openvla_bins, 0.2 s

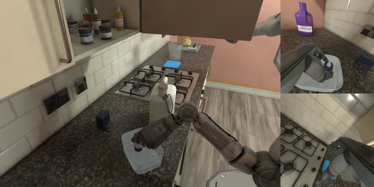R 324 -453 1341, 1 87 50, -91 -20 36, 114, tips 18 -13 147, 25 124 148, 5 125 149, -15 125 145, -33 123 122. L -9 189 764, -46 43 78, 70 -37 62, 18, tips 18 -30 148, 18 -79 149, 8 -54 75, -12 -51 66, -26 -50 60. Camera 624, -1 -86 -50

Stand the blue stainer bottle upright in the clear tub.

128 128 128 128 128 128 255 128 128 128 128 128 128 128 128 128 128 128 128 128 128 128 128 127 128 128 128 128 44 127 137 130 127 119 130 128 128 128 128 128 128 128 128 128
